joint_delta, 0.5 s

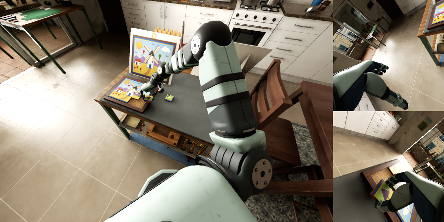R joints 129 12 -3 90 -32 -22 -45, 558 -166 71, -8 6 -99, 63 78 0, 45, tips 13 9 105, 20 67 106, 5 67 106, -8 36 46. L joints 170 63 37 111 75 -8 -42, 453 379 261, 0 0 -100, -99 -15 0, 81, tips 13 10 103, 18 -89 104, 3 -89 105, -11 -90 102. Torso joints 631. Base. Head -30 55. Camera 116 -35 574, 49 -29 -82, -50 -87 0

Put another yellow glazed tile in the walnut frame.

R464400587456626598687485t501514499i500493500m500493499r500500500 L500500500501500500501500 B500500500
